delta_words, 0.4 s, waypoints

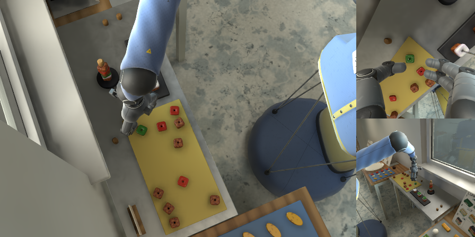R -124 1245 368, 0 100 1, 52 0 86, 41, tips 0 -32 159, 15 31 160, -15 31 160. Base. Camera 1342, 0 96 28, 100 0 0

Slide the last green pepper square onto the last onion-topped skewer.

R left 1 down 55 near 24 ccw 5 close 1t500500500i500499500m500500500 B500500500
